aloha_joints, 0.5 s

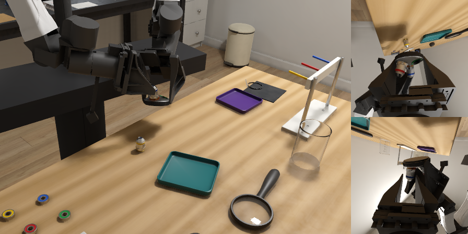R joints 36 12 144 -53 63 -12, 376 18 122, 43 88 -21, -90 42 -10, 32. L joints 34 4 146 -29 75 -17, 374 47 87, 54 -69 -48, 82 55 13, 69. Camera 982 -435 510, -63 57 -52, 64 77 6
[0.599, 0.062, 2.543, -0.514, 1.304, -0.301, 0.92, 0.633, 0.212, 2.514, -0.919, 1.101, -0.208, 0.43]

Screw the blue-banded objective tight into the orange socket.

[0.527, 0.084, 2.465, -0.383, 1.087, -0.447, 0.79, 0.573, 0.221, 2.439, -0.793, 0.870, -0.320, 0.43]
